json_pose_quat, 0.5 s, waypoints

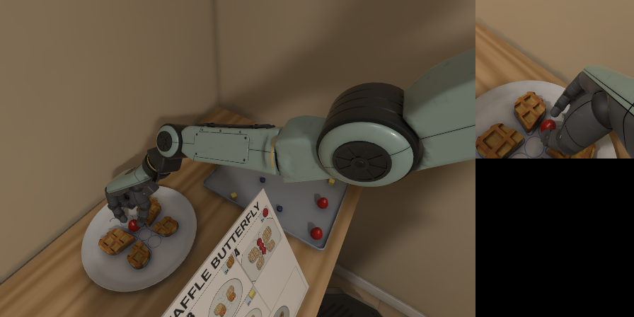R 597 460 46, -24 24 -94, 71 71 0, 13, tips 20 33 149, 20 79 150, 8 52 85, -13 49 79. Base. Camera 217 390 593, 57 -36 -74, -52 -85 2
{"arm": {"position": [0.597, 0.460, 0.046], "rotation": [0.160, -0.376, -0.910, -0.066], "gripper": 0.013, "thumb": [0.020, 0.033, 0.149], "index": [0.020, 0.079, 0.150], "middle": [0.008, 0.052, 0.085], "ring": [-0.013, 0.049, 0.079]}, "base": [0.000, 0.000, 0.000]}

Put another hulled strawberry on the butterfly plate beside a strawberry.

{"arm": {"position": [0.582, 0.402, 0.092], "rotation": [0.169, -0.326, -0.928, -0.061], "gripper": 0.014, "thumb": [0.020, 0.034, 0.149], "index": [0.020, 0.080, 0.150], "middle": [0.008, 0.052, 0.089]}, "base": [0.000, 0.000, -0.001]}
